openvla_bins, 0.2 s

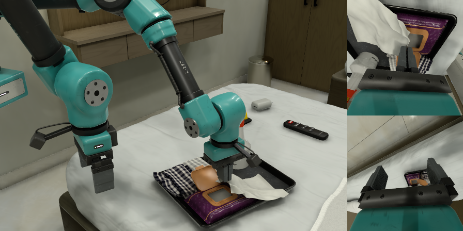R -161 117 761, 2 90 44, -47 -38 80, 94. L 135 157 978, 6 88 47, -89 26 -38, 2. Camera 1170, -2 -90 -44

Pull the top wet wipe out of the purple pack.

128 128 128 128 128 128 255 123 137 128 127 127 130 4
